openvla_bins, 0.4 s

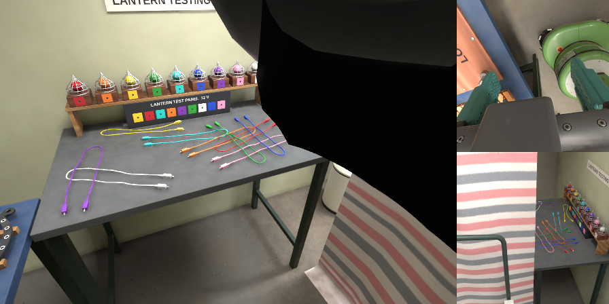R -251 225 183, -1 83 56, 98 -11 18, 94. Base. Camera 1309, 1 -83 -56

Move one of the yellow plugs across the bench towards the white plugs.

128 128 128 128 128 128 255 162 114 133
